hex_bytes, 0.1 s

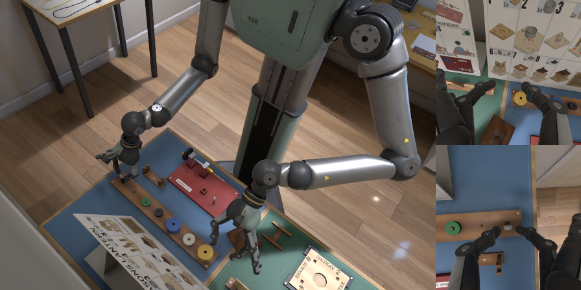R -243 985 596, -24 95 -20, -77 -7 63, 24, tips 0 -22 145, 23 103 129, 0 20 147, -23 102 129. L 98 847 298, -40 72 -57, -82 0 57, 44, tips 0 32 145, 23 -102 129, 0 -30 147, -23 -99 132. Base. Camera 1847, 8 79 60, 100 -9 0

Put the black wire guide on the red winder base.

7FD7FE840800800800CFC800800800800800800800800800800800800800800800800800800A41800800800800800800800800800800800800800800800
